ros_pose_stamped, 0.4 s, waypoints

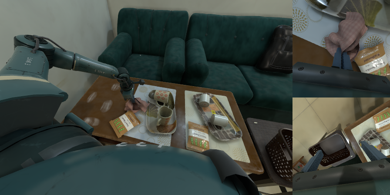R 424 -402 845, 0 0 -100, 0 100 0, 110. L 434 346 564, 13 -11 -99, -87 -49 -6, 3. Base. Head 32 49. Camera 96 41 1099, 56 35 -75, 52 -85 0
right_pose: {position: {x: 0.4240, y: -0.4016, z: 0.8446}, orientation: {x: 0.000, y: -1.000, z: 0.000, w: 0.000}}
right_gripper: {position: 0.1100}
left_pose: {position: {x: 0.4343, y: 0.3460, z: 0.5642}, orientation: {x: 0.859, y: -0.505, z: 0.085, w: 0.012}}
left_gripper: {position: 0.0034}
base: {forward: 0.0000, left: 0.0000, turn_left: 0.000}
head: {pan: 0.550, tilt: 0.849}

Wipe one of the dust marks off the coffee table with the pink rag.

right_pose: {position: {x: 0.4239, y: -0.4013, z: 0.8444}, orientation: {x: 0.000, y: -1.000, z: 0.000, w: 0.000}}
left_pose: {position: {x: 0.4237, y: 0.4491, z: 0.5633}, orientation: {x: 0.859, y: -0.506, z: 0.074, w: -0.044}}
left_gripper: {position: 0.0000}
